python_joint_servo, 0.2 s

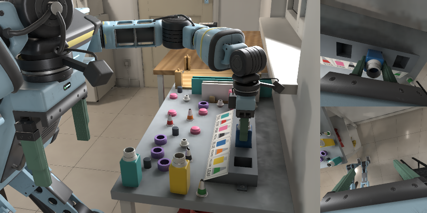R joints 134 72 -72 131 115 -110 65, 341 -314 270, 0 0 -100, 0 -100 0, 110. L joints 120 23 -97 72 92 -83 48, 612 146 73, 0 -1 -100, -2 -100 1, 43. Torso joints 370. Base. Camera 581 -666 515, -23 88 -41, 97 23 -5
right.servo_j([2.341, 1.257, -1.259, 2.294, 2.015, -1.918, 1.131])
right.gripper.move(0.110)
left.servo_j([2.090, 0.409, -1.697, 1.263, 1.611, -1.443, 0.830])
left.gripper.move(0.043)
torso.move(0.370)
base.move(0.000, 0.000, 0.000)

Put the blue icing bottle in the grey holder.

left.servo_j([2.085, 0.408, -1.698, 1.259, 1.610, -1.440, 0.828])
left.gripper.move(0.038)
